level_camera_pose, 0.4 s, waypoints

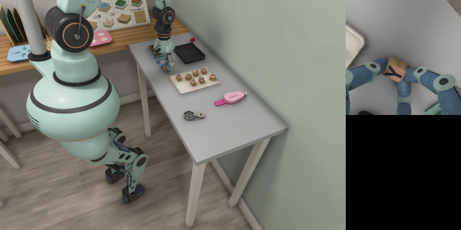R -35 645 937, 0 100 0, -57 0 82, 16, tips 0 -32 148, 6 5 146, -6 5 146. Base. Camera 1469, 1 73 69, 100 -1 0
R491661484500600500443500582016t500500500i500500500m500500500 B500500500

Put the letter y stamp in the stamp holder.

R491659484500600500443500582001t500513496i494493495m506493495
